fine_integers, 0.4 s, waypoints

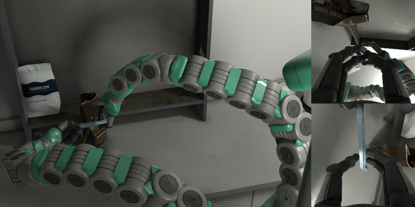R 751 60 242, 43 19 -88, 88 -31 36, 15, tips 0 -17 146, 12 15 146, -12 14 147. L 767 160 265, 16 -98 -14, 2 -14 99, 0, tips 0 9 144, 12 -13 147, -12 1 143. Camera -366 918 1312, 57 -59 -58, -73 -69 -1
75056,5976,24211,23458,17786,7172,1462,0,-1714,14569,1151,1500,14644,-1151,1415,14697,76736,16049,26470,17120,1368,1262,0,0,910,14434,1152,-1323,14748,-1152,71,14260

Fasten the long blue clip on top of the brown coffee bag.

75080,5947,24169,23457,17788,7175,2670,0,-2291,14561,1151,2052,14635,-1151,2165,14691,76739,16148,26490,17113,1368,1259,0,0,-509,13725,1152,484,13959,-1152,408,14076
